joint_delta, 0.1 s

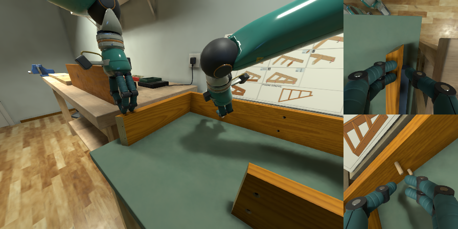R joints 96 46 -95 99 -139 84 73, 603 -179 80, 64 -36 -68, -77 -35 -53, 13, tips 0 -15 146, 12 14 146, -12 14 146. L joints 108 53 -96 86 -69 74 100, 511 138 115, -11 -7 -99, 64 76 -13, 13, tips 0 15 146, 12 -14 147, -12 -15 146. Torso joints 457. Base. Head 0 25. Camera 197 0 235, 91 0 -42, 0 -100 0

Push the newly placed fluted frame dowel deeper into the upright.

R502523487529463462471501t500500500i500500500m500500500 L498492495496496499502505t500500500i500500500m500489504 B500500500
